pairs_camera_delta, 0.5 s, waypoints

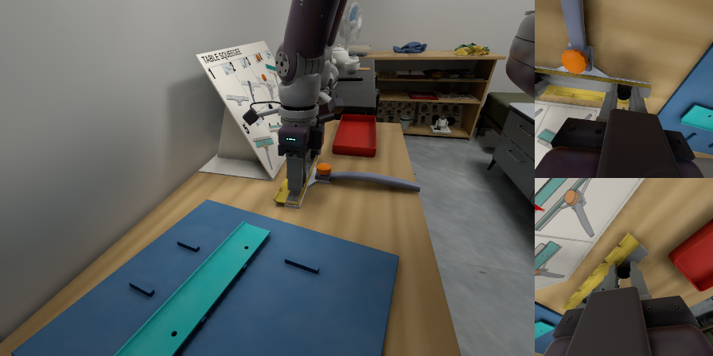R 106 -66 688, 4 87 49, 82 -31 49, 24. L 60 5 564, 4 87 49, -34 47 -81, 24. Base. Camera 314, -4 -87 -48

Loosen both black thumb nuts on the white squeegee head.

R: position x=+0 y=+0 z=+0 rotation rx=-3.1 ry=-56.4 rz=-31.1 grip=-6 | L: position x=-1 y=+0 z=+0 rotation rx=-2.1 ry=-56.5 rz=-31.8 grip=-6 | base forward=+0 left=+0 turn_left=+0.0
